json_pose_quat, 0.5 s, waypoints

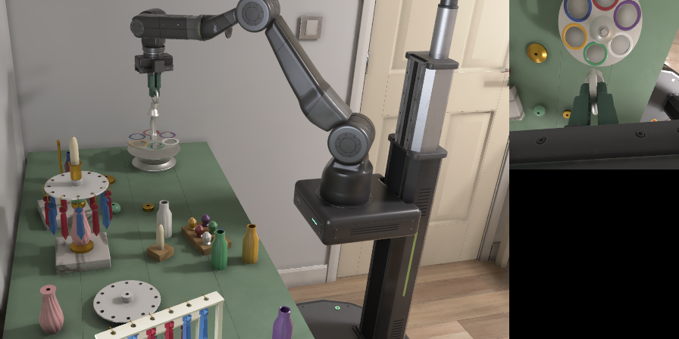R 551 -434 280, 0 0 -100, -97 -25 0, 7. Base. Camera 785 1353 867, -28 -86 -43, -96 29 6
{"arm": {"position": [0.551, -0.434, 0.280], "rotation": [0.002, -0.791, 0.612, 0.001], "gripper": 0.007}, "base": [0.000, 0.000, 0.000]}

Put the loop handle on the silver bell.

{"arm": {"position": [0.549, -0.472, 0.289], "rotation": [0.000, -0.859, 0.513, 0.002], "gripper": 0.000}}
